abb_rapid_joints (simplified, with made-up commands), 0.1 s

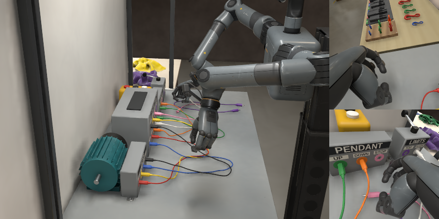R joints 94 79 -125 118 -146 45 -37, 502 -273 49, 20 32 -92, 72 -68 -8, 10, tips 17 28 108, 26 65 109, 6 44 74, -13 40 67. L joints 107 121 -117 123 -115 82 -41, 410 470 203, 37 -5 -93, 29 -94 17, 10, tips 17 -28 108, 26 -65 109, 6 -44 75, -13 -41 67. Torso joints 729. Base. Camera 388 1640 847, 9 -91 -40, -99 -11 1
T_ROB_R: MoveAbsJ [93.7,79.0,-124.5,118.1,-146.1,44.8,-37.3], v10, fine, tool0;
T_ROB_R: g_MoveTo 9.6;
T_ROB_R: Set_thumb [17.3,28.1,107.7];
T_ROB_R: Set_index [25.6,64.8,109.0];
T_ROB_R: Set_middle [5.6,43.6,74.4];
T_ROB_R: Set_ring [-13.1,40.0,66.8];
T_ROB_L: MoveAbsJ [107.1,121.4,-117.4,123.0,-115.4,82.2,-41.3], v10, fine, tool0;
T_ROB_L: g_MoveTo 10.1;
T_ROB_L: Set_thumb [16.8,-27.7,107.5];
T_ROB_L: Set_index [25.6,-64.9,109.3];
T_ROB_L: Set_middle [5.6,-43.6,74.8];
T_ROB_L: Set_ring [-13.1,-40.6,66.5];
Set_torso [729.0];
Set_base [0.0,0.0,0.0];

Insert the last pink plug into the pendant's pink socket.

T_ROB_R: MoveAbsJ [92.4,81.0,-124.0,117.1,-146.6,42.8,-39.5], v150, fine, tool0;
T_ROB_R: g_MoveTo 10.0;
T_ROB_R: Set_thumb [17.2,28.0,107.7];
T_ROB_R: Set_index [25.3,64.9,109.1];
T_ROB_R: Set_middle [5.6,43.7,74.2];
T_ROB_L: MoveAbsJ [107.2,121.5,-117.3,122.9,-115.4,82.4,-41.5], v10, fine, tool0;
T_ROB_L: g_MoveTo 10.2;
T_ROB_L: Set_thumb [16.8,-27.3,107.7];
T_ROB_L: Set_index [25.2,-64.8,109.3];
T_ROB_L: Set_middle [5.6,-43.5,75.3];
T_ROB_L: Set_ring [-13.3,-41.0,67.0];
Set_torso [727.5];
Set_base [0.1,0.0,0.0];
